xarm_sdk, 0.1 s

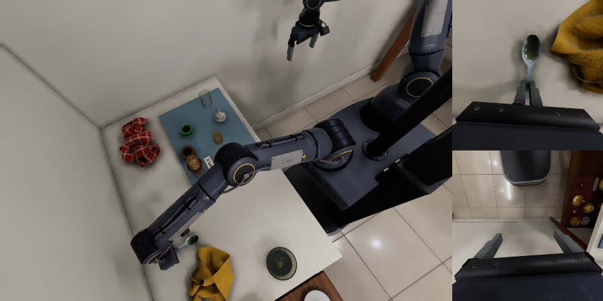R 445 -20 970, 0 0 -100, 0 100 0, 110. L 92 820 826, -1 1 -100, -100 9 1, 7. Base. Camera -77 616 1667, 41 -17 -90, -54 -83 -9
right.set_servo_cartesian([445.1, -20.0, 970.5, -179.9, -0.1, 180.0])
right.set_gripper_position(850)
left.set_servo_cartesian([91.7, 819.9, 826.1, 179.4, 0.5, -95.0])
left.set_gripper_position(56)
base.move(0.0, 0.0, 0.0)

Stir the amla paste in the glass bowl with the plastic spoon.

right.set_servo_cartesian([445.1, -20.3, 970.5, -180.0, 0.0, 180.0])
left.set_servo_cartesian([78.4, 803.1, 858.0, 179.8, 4.2, -95.5])
left.set_gripper_position(35)
